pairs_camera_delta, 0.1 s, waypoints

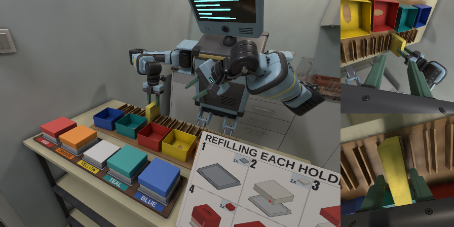R -101 -58 951, -5 87 48, 89 26 -38, 43. L 82 -81 592, -56 32 77, -58 -81 -8, 38. Base. Camera 1339, 5 -87 -49

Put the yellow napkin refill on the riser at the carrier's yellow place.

R: position x=+0 y=+0 z=+0 rotation rx=-0.5 ry=+0.8 rz=-0.1 grip=-17 | L: position x=+0 y=+0 z=+0 rotation rx=+0.0 ry=+0.0 rz=-0.1
